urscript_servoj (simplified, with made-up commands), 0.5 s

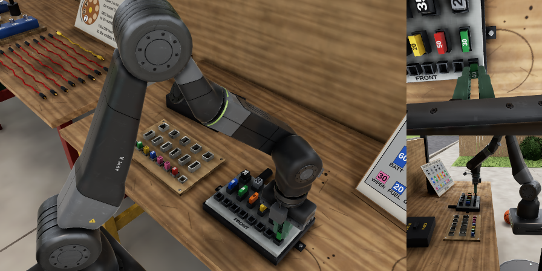R joints 28 35 94 0 51 -28, 431 -270 82, 0 0 -100, -1 -100 0, 11. Torso joints 449. Base. Camera -56 -493 795, 55 54 -64, 70 -72 -1
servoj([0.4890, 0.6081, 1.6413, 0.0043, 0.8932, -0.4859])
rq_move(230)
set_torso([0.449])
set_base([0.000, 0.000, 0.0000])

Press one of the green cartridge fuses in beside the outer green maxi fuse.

servoj([0.4873, 0.6312, 1.6530, 0.0043, 0.8583, -0.4837])
rq_move(255)
set_base([0.000, 0.000, -0.0002])
